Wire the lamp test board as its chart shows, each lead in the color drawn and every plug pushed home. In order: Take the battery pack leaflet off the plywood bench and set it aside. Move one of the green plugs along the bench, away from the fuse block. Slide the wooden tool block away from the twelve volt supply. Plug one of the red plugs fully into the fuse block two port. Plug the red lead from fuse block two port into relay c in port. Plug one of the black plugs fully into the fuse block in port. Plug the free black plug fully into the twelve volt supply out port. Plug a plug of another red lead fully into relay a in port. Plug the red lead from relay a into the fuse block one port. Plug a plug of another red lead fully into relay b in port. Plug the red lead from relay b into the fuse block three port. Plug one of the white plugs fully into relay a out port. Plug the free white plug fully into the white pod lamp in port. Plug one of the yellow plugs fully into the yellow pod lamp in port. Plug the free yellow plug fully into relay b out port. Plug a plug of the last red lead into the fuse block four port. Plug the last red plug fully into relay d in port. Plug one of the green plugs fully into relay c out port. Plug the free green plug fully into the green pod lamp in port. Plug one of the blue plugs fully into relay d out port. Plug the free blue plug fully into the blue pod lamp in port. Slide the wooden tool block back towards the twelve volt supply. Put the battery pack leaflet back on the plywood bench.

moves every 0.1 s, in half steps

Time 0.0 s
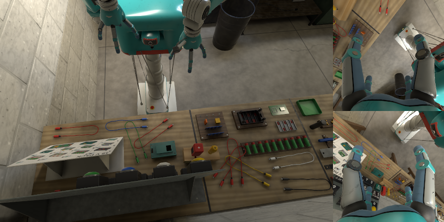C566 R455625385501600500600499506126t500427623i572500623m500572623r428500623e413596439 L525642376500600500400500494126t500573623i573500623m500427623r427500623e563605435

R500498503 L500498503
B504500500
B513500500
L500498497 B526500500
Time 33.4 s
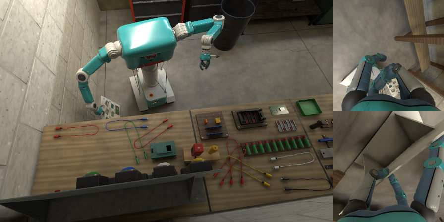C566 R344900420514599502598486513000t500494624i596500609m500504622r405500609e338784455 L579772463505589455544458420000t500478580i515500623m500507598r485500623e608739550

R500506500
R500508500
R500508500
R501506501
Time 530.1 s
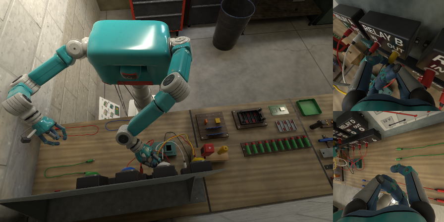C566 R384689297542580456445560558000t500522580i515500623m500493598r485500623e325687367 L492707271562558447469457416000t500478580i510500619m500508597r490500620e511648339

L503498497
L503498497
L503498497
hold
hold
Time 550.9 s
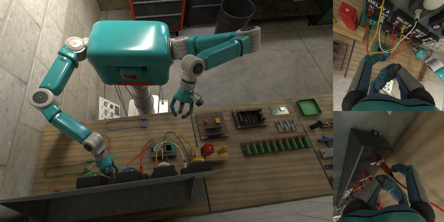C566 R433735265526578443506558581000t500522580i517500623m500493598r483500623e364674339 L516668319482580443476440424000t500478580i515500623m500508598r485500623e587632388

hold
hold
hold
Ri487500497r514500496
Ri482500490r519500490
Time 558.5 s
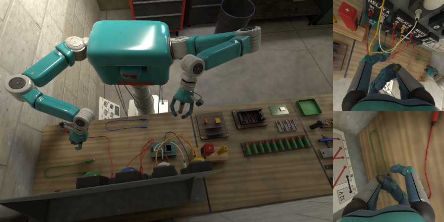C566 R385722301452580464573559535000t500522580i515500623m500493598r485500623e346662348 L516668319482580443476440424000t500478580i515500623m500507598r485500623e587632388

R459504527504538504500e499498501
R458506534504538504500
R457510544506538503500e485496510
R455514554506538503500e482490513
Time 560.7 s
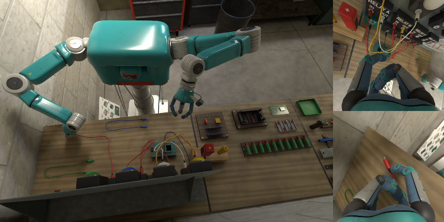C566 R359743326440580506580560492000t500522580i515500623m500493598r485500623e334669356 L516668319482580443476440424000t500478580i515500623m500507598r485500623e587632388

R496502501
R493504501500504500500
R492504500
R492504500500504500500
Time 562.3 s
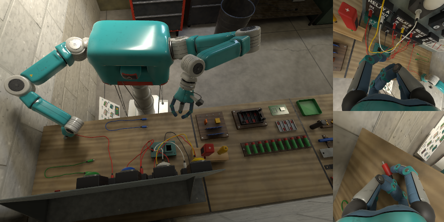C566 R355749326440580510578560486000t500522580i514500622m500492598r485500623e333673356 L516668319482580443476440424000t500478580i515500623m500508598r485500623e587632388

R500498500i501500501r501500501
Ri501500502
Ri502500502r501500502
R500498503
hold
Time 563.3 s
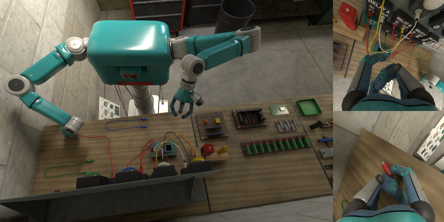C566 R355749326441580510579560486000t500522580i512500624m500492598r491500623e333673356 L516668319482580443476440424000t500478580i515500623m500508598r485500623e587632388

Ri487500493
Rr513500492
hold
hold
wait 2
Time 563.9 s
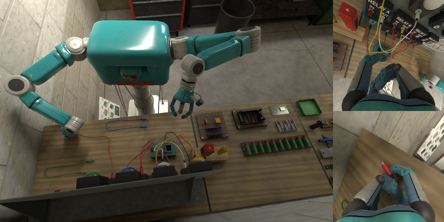C566 R355749326441580511579560486000t500522580i513500624m500493598r491500622e333673356 L516668319482580443476440424000t500478580i515500623m500508598r485500623e587632388

R501478493
R505458483
R517442472497492500500
R529436464497482500500
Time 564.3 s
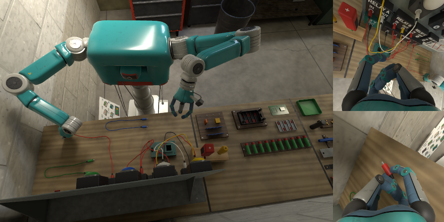C566 R357740322440580507579560489000t500522580i513500624m500492598r491500622e334669356 L516668319482580443476440424000t500478580i515500623m500508598r485500623e587632388

R536442463497472500500
R539450463497468500500
R539454463496466499500
R539456463494466500500
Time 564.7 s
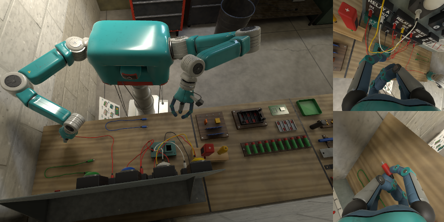C566 R366730313441580491580560506000t500522580i513500624m500493598r491500622e338664353 L516668319482580443476440424000t500478580i515500623m500507598r485500623e587632388

R538456464494466500500
R539456466496468499500
R541456464496468499500
R541460467496466499500
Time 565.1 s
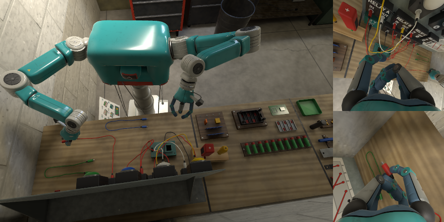C566 R374721305446580474577560523000t500522580i513500624m500493598r491500622e341659351 L516668319482580443476440424000t500478580i515500623m500508597r485500623e587632388

R539464471496466499500
R541468475496466499500e510476498
R542474483497466497500
R545478488497466497500
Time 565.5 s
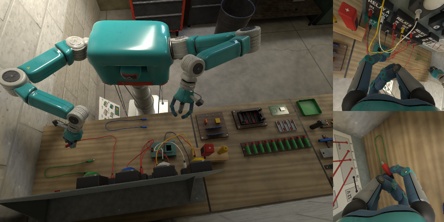C566 R383715299455580460569560541000t500522580i513500624m500493598r491500622e343655351 L516668319482580443476440424000t500478580i515500623m500507598r485500623e587632388

R544484492497468494500
R545484494497466494500
R544484495497466497500
R545484494497466497500
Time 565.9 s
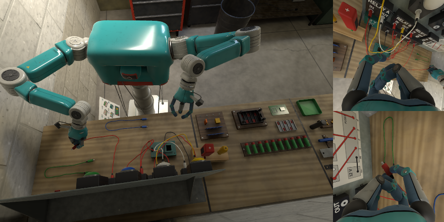C566 R393712297469580448559559556000t500522580i513500624m500493598r491500622e344654351 L516668319482580443476440424000t500478580i515500623m500508598r485500623e587632388

R545486494499468496500
R545486494499468496500
R545486494497466494500
R544486492497466494500
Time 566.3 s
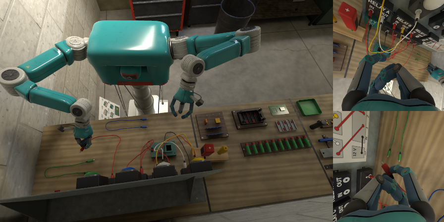C566 R404710295486580441545558568000t500522580i513500624m500492598r491500622e344653350 L516668319482580443476440424000t500478580i515500623m500508598r485500623e587632388

R542486494499466496500
R544486492499466496500e503494500
R545486494499468496500
R545484494496468496500
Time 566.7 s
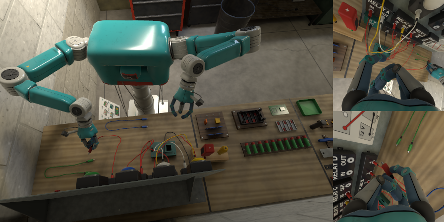C566 R414707294503579439529558576000t500522580i513500624m500493598r491500622e345653350 L516668319482580443476440424000t500478580i515500623m500507598r485500623e587632388

R545486491496466496500
R549488487499466496500
R562492474499470496500
R572496458499474496500
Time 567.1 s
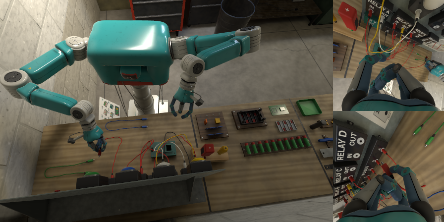C566 R426705289519578440512559580000t500522580i513500624m500493598r491500622e348654348 L516668319482580443476440424000t500478580i515500623m500508597r485500623e587632388

R574500450500480497500e559510468
R569502447500486497500
R554502444499490499500
R539502443499494499500
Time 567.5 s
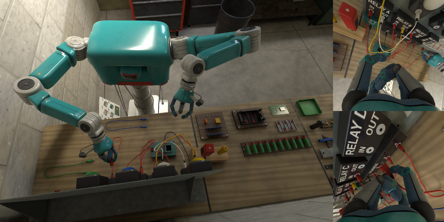C566 R440706277526577443505558581000t500522580i513500624m500493598r491500622e361657342 L516668319482580443476440424000t500478580i515500623m500507598r485500623e587632388

R521500456
R508498469
R501496484
R501496493
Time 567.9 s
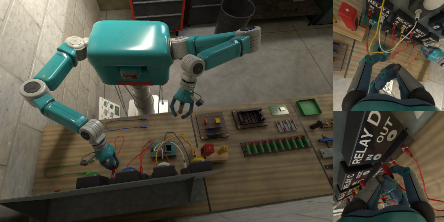C566 R442707270527577443505559581000t500522580i513500624m500493598r491500622e366659340 L516668319482580443476440424000t500478580i515500623m500508598r485500623e587632388

hold
hold
hold
hold
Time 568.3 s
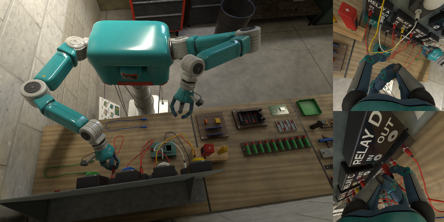C566 R442706270527577442505559581000t500522580i513500624m500492598r491500622e366659340 L516668319482580443476440424000t500478580i515500623m500508598r485500623e587632388

hold
hold
hold
hold
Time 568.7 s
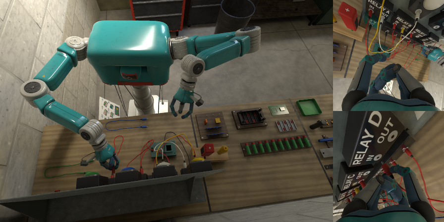C566 R442707270527577442505559581000t500522580i513500624m500493598r491500622e366659340 L516668319482580443476440424000t500478580i515500623m500507598r485500623e587632388

hold
hold
Ri485500492
Ri482500489
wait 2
Ri483500490
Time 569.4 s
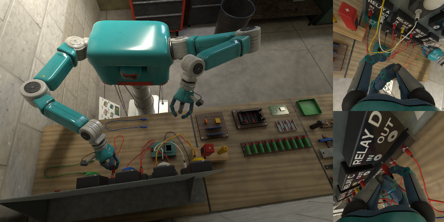C566 R442706270527577442505559581000t500522580i512500623m500492598r490500622e366659340 L516668319482580443476440424000t500478580i515500623m500508598r485500623e587632388

hold
Rr514500492
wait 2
R500496497501498501500
R500494494
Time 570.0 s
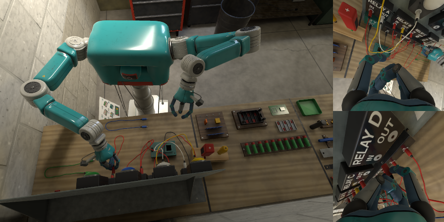C566 R442706270527577443505559581000t500522580i512500623m500493598r490500622e367659339 L516668319482580443476440424000t500478580i515500623m500508598r485500623e587632388

R500494494501498501500
R500494494503498500500
R500494494503498500500
R500496494501498501500
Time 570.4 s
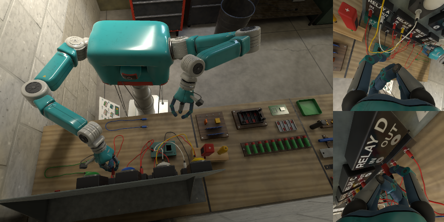C566 R442706268528579445503557582000t500522580i512500623m500492598r490500622e368659339 L516668319482580443476440424000t500478580i515500623m500507598r485500623e587632388

R501496493
R501496493
hold
hold
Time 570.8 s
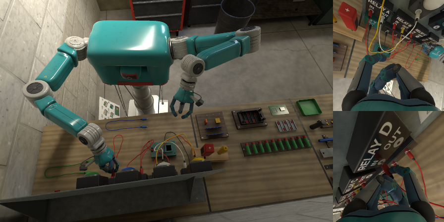C566 R442706267527579445502557582000t500522580i512500623m500493598r490500622e369660339 L516668319482580443476440424000t500478580i515500623m500507598r485500623e587632388

hold
R500498497
hold
R500496497
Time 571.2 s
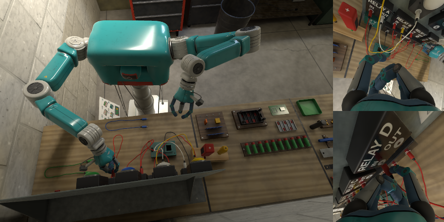C566 R442706266527579445502557582000t500522580i512500623m500492598r490500622e369660339 L516668319482580443476440424000t500478580i515500623m500508597r485500623e587632388

hold
hold
R500498500500500500500
hold
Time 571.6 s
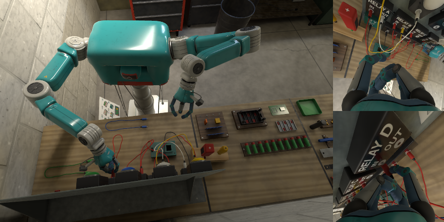C566 R442706266527579445502557582000t500522580i512500623m500493598r490500622e369660339 L516668319482580443476440424000t500478580i515500623m500507598r485500623e587632388

R499498499500500497500
R500498497500500494500
R499498496501500487500
R497498494503500477500
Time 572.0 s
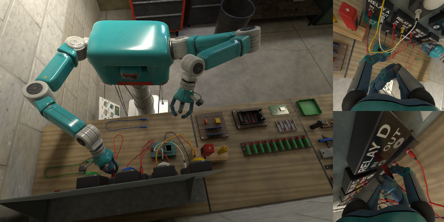C566 R442706266533577446506556583000t500522580i512500623m500493598r490500622e368661339 L516668319482580443476440424000t500478580i515500623m500508598r485500623e587632388

R496500496504500470500
R496502496505500466500
R497500494501500482500
R500496494497500511500
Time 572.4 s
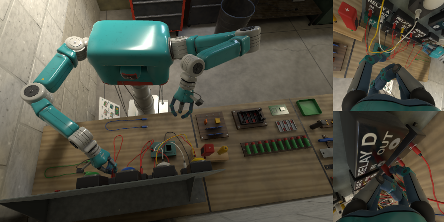C566 R442706266544573448514552584000t500522580i512500623m500493598r491500622e362666340 L516668319482580443476440424000t500478580i515500623m500507598r485500623e587632388

R506494494495500531500
R507494496495500537500
R503496494495500528500
hold
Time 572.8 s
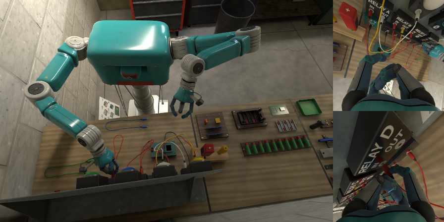C566 R442706265528579445502556583000t500522580i512500623m500493598r491500622e369661339 L516668319482580442476440424000t500478580i515500623m500507598r485500623e587632388

R499496496
hold
hold
hold
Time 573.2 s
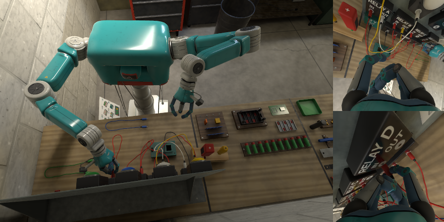C566 R442706265528579445502556582000t500522580i512500623m500492598r491500622e370661339 L516668319482580443476440424000t500478580i515500623m500508597r485500623e587632388

R501498496501502484500
R499498496504502470500
R497500494505500463500e462526508
R497500494504500467500
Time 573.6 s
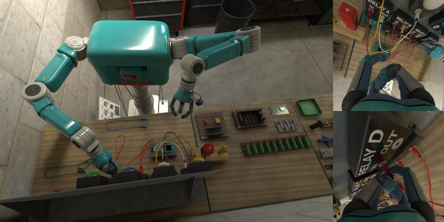C566 R442706265543574448513552584000t500522580i512500623m500493598r490500622e365664339 L516668319482580443476440424000t500478580i515500623m500507598r485500623e587632388

R500498494500500492500
R503496494496500518500
R504494496495500534500
R504494496493500535500
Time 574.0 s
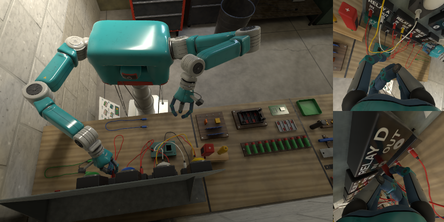C566 R442706265533578446506555583000t500522580i512500623m500493598r490500622e367662339 L516668319482580443476440424000t500478580i515500623m500508598r485500623e587632388

R503494494495500523500
hold
hold
hold
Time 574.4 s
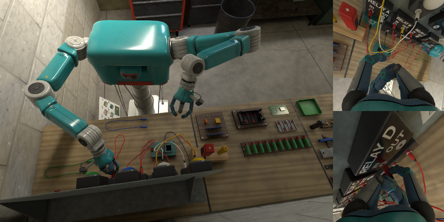C566 R442706265528579445502557582000t500522580i512500623m500493598r490500622e370660339 L516668319482580443476440424000t500478580i515500623m500507598r485500623e587632388

Ri497500497m500492496r502500498
R501498496500500500500i509500499m500490489r491500499
Ri509500499
Ri510500499r491500499
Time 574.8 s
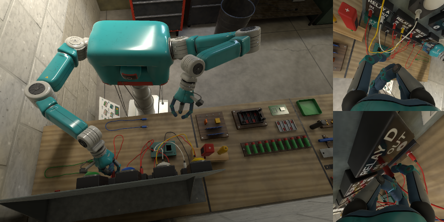C566 R443706264528579445502557582000t500522580i518500621m500493599r484500621e371660338 L516668318482580443476440424000t500478580i515500623m500507598r485500623e587632388

Ri503500501r495500501
Ri498500502r500500502
Rr502500502
hold
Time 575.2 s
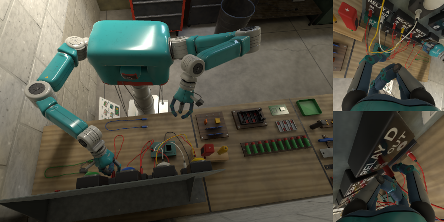C566 R443706264528579445502557582000t500522580i518500623m500492598r482500623e371660338 L516668319482580443476440424000t500478580i515500623m500508597r485500623e587632388

Ri498500500
Rm500491489r501500500
Ri499500500
hold
R499498504
R496500513497504500500
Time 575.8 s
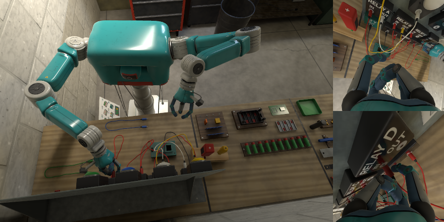C566 R442706265528579445502557582000t500522580i517500623m500493598r483500623e371660338 L516668319482580443476440424000t500478580i515500623m500507598r485500623e587632388

R496502521496506499500
R497498517
hold
hold
R501498501
